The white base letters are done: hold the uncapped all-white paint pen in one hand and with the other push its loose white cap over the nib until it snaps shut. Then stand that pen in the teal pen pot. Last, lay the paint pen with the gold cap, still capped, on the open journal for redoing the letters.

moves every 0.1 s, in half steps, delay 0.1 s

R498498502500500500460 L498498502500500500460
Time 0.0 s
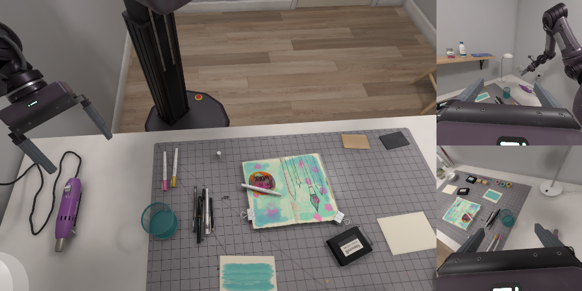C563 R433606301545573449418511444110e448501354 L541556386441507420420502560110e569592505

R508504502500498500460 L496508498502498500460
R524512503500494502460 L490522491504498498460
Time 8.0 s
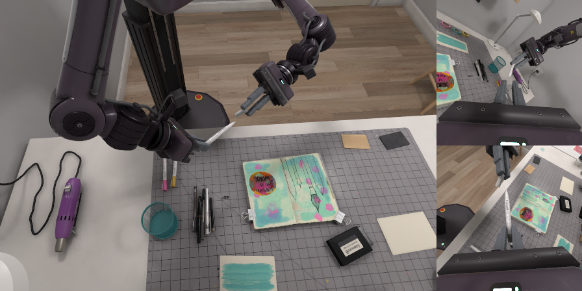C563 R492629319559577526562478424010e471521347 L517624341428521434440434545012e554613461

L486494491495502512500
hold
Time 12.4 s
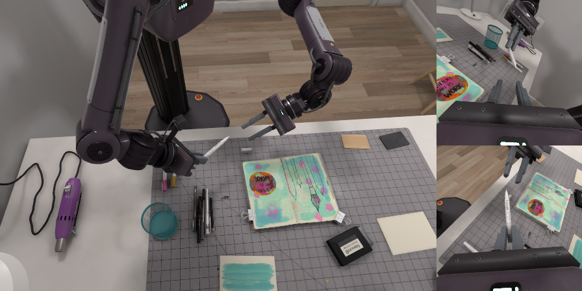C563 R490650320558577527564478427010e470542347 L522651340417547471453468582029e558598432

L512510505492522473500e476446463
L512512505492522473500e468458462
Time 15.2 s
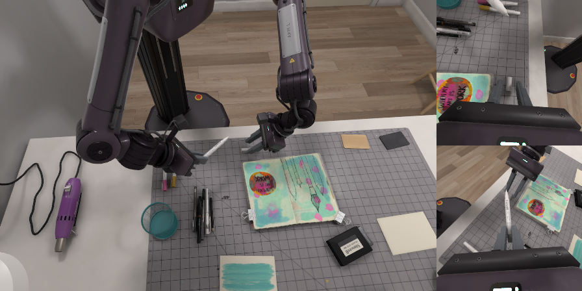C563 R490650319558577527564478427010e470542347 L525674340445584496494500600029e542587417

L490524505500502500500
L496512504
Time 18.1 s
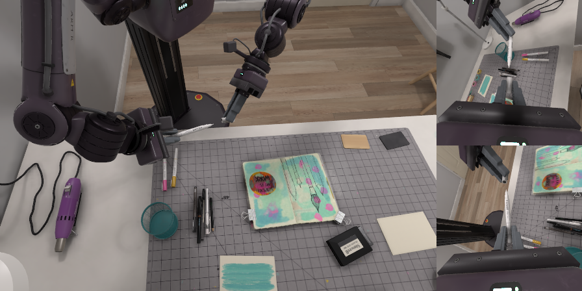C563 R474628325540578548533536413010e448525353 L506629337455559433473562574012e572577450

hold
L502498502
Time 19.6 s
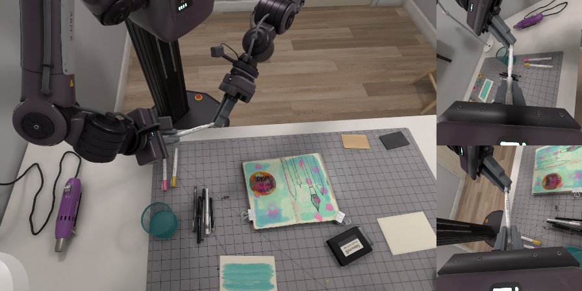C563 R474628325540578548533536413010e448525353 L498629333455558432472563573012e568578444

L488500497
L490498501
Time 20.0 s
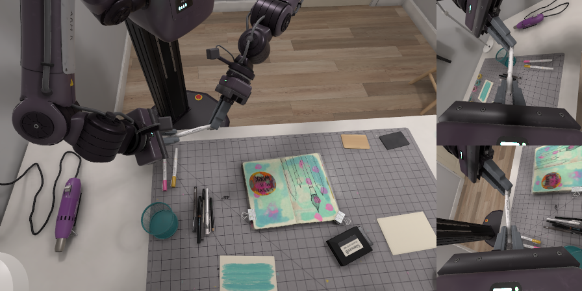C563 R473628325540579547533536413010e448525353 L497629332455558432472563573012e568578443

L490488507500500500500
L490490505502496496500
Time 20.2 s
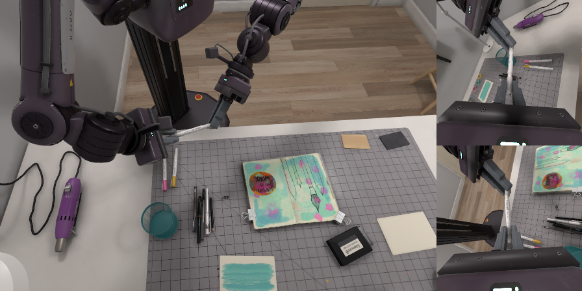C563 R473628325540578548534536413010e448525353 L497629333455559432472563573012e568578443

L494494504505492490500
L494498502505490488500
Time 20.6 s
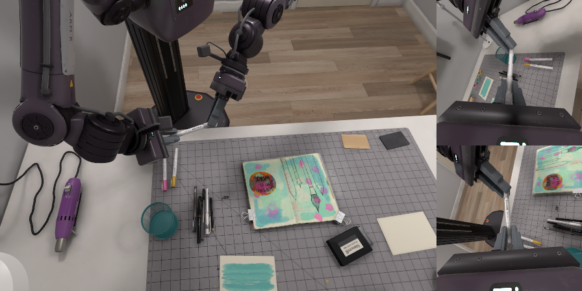C563 R473628325540578548534536413010e448525352 L495628333464564432472563573012e565573439

L494500500
hold
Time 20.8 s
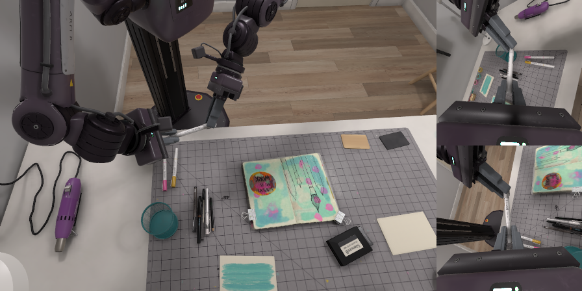C563 R473628325540579547533536413010e448525353 L495628332467565431472563573012e564573438

hold
L494500502
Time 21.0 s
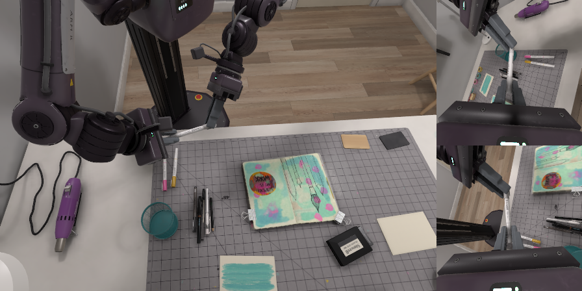C563 R473628324540579547533536413010e448525353 L495629332468565431472563573012e564572438

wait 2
L492498502
L488498499
L482496497
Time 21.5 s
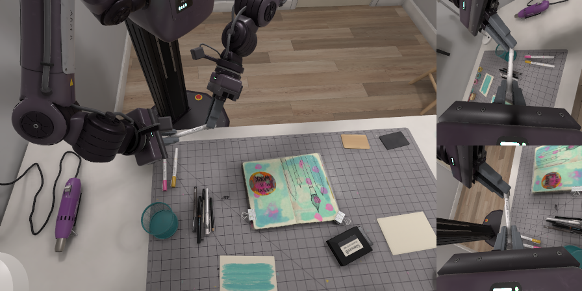C563 R473628324540579547533536413010e448525353 L495629332468565432472563573012e564572438

L476496497
hold
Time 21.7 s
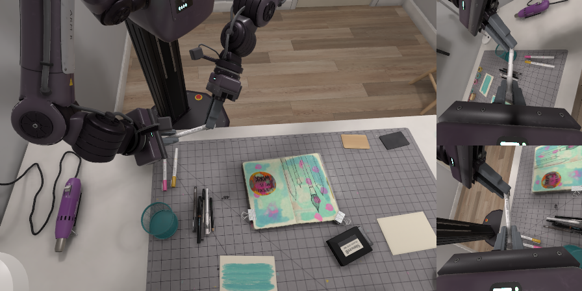C563 R473628324539579547533536413010e448525353 L494629332468566432472562573012e563572437

L482496499
hold
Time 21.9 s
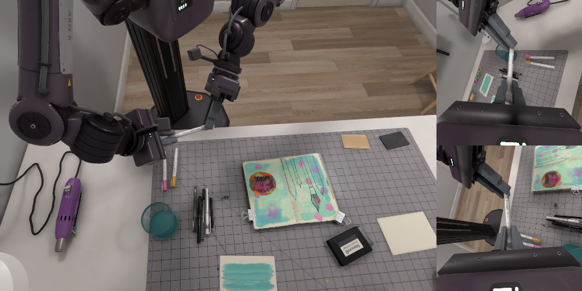C563 R472628324539579547533536413010e448525353 L493628331469566432472562573012e563572437

hold
L494498504
L506498508
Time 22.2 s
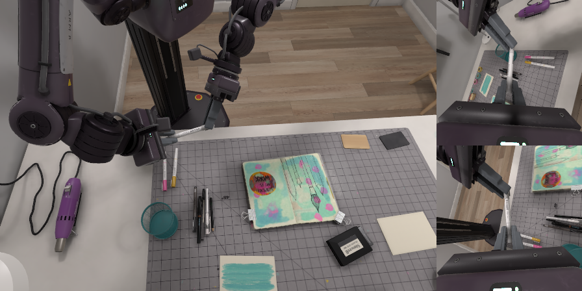C563 R472628324539579547533536413010e448525353 L494628331468566432472562573012e563572437

L510498509
L510500507
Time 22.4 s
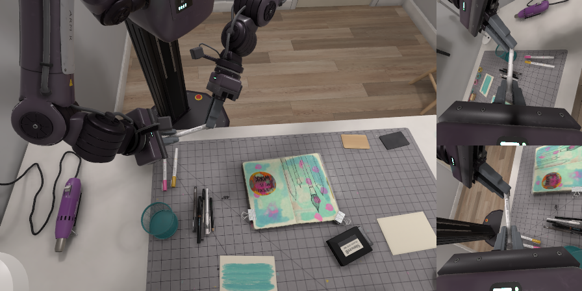C563 R474628325540579547533536413010e448525353 L495628332467565432473563573012e564572438

hold
L504498504
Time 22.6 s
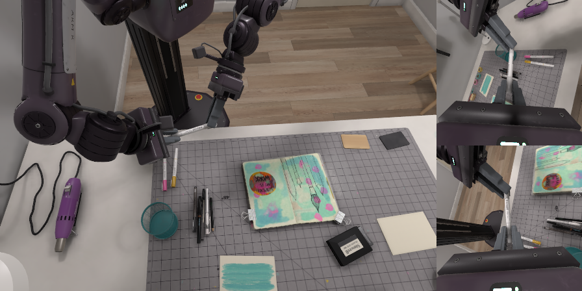C563 R474628325540578547533536413010e448525353 L495628332467565432473563573012e564573439

L504498504
hold
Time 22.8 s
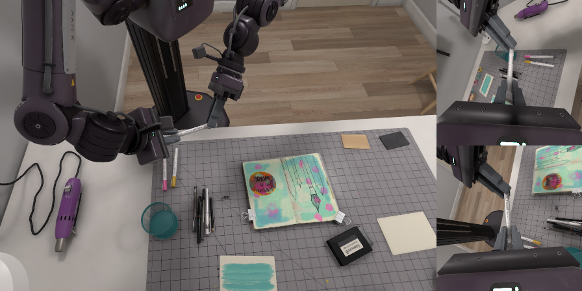C563 R474628325540578548533536413010e448525353 L495628332467565432473563573012e564573439

L504498504498500500528
hold
R498498502
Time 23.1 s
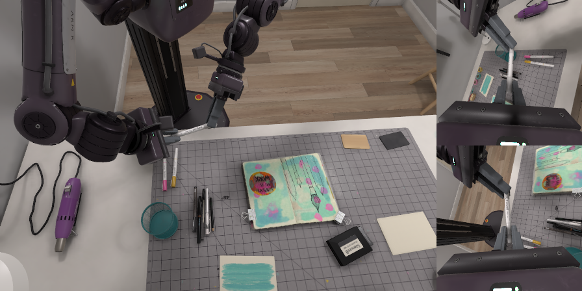C563 R474628325540578548533536413010e448525353 L495628332467565432473563573012e564573439

hold
hold
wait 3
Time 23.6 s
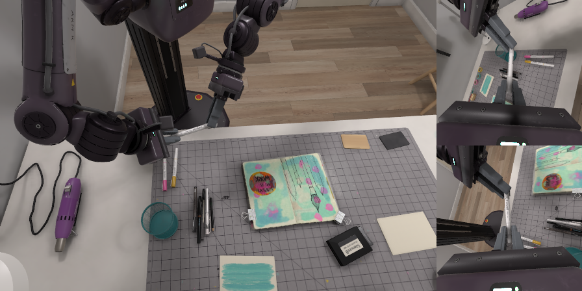C563 R474628325540578548533536413010e448525353 L495628333467565431473563573012e564573439

hold
L500498504500500500500
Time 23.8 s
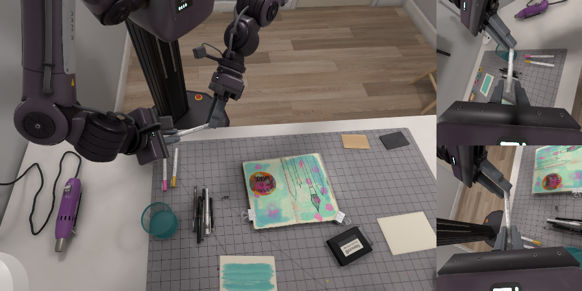C563 R474628325540578548533536413010e448525353 L496628333467565431473563573038e565573439

L500498502
L500498502
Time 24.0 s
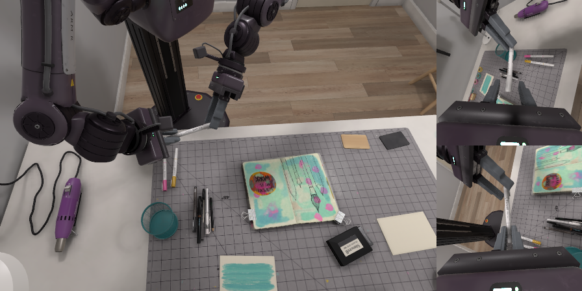C563 R474628325540578548533536413010e448525353 L496628333467565432473563573040e564573439

L502498504
L513494511
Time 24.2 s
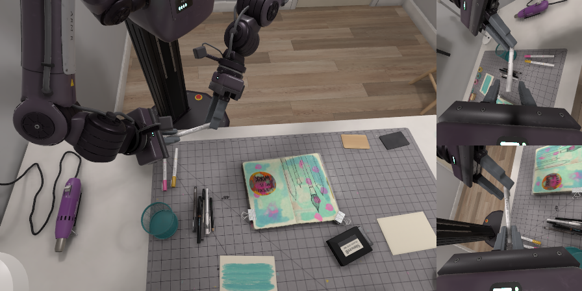C563 R474628325540578548533536413010e448525353 L496628333467565432473563573040e565573439

R500498502 L531490522
R498498496498502506500 L552488537
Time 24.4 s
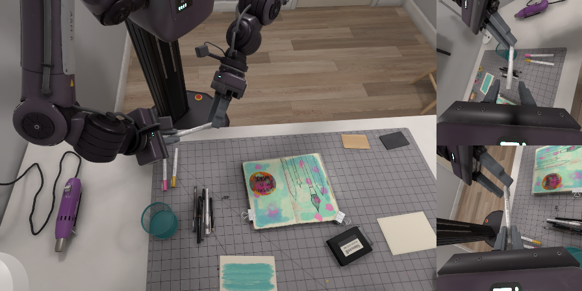C563 R474628325540578548533536413010e448525353 L498628334467565432473563573040e565573440

R495496488495502512500 L569488550
R491496475495502520500 L575492558
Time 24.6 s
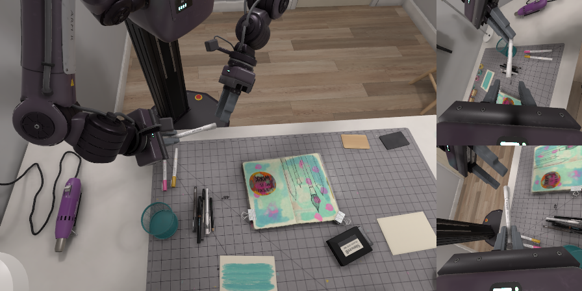C563 R473628324538580547532536412010e449525353 L504627338467565431473563573040e569572446

R488496465492502528500 L569498560
R484496459490502531500 L551500547
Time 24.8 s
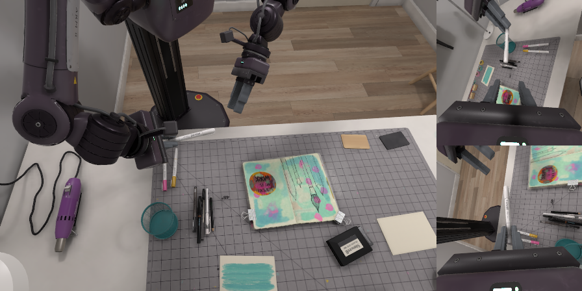C563 R472628319529585544527537411010e452526354 L514626346467565431473563573040e575572459

R485496457490502533500 L532500532
R483496455490504535500 L515500517
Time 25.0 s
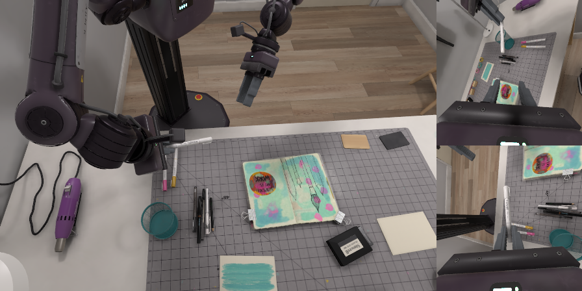C563 R471628315521589541522537410010e454526355 L518626349467565431473563573040e575573462

R483494455488504535500
R485492455488502535500
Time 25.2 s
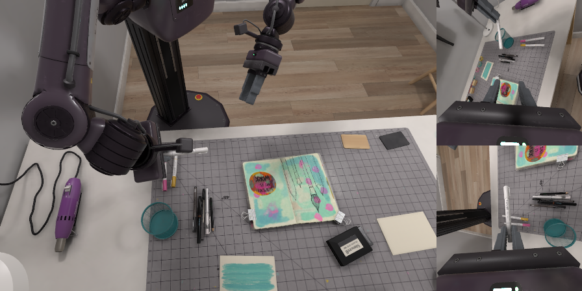C563 R469627310509592537516536408010e457527355 L519626350467565431473563573040e576573465

R485492455490502535500 L500498502
R485492455490502533500
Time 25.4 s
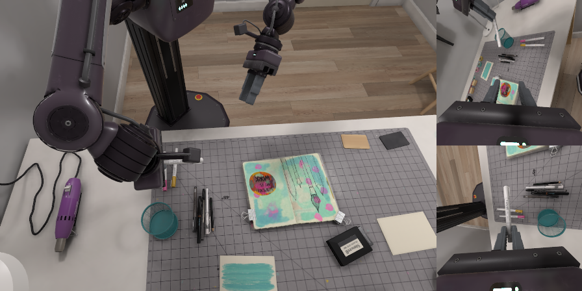C563 R467627304497594534511534407010e461529355 L519626350467565432473563573040e576573465

R483492455488504533500
R483492457488504535500
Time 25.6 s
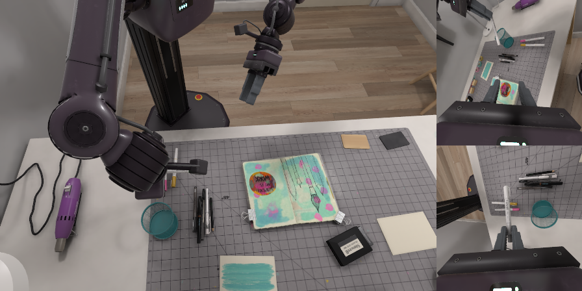C563 R465626299485594530505531405010e464531354 L519626350467565432473563573040e576573465

R483490457488502535500
R485488457488502533500
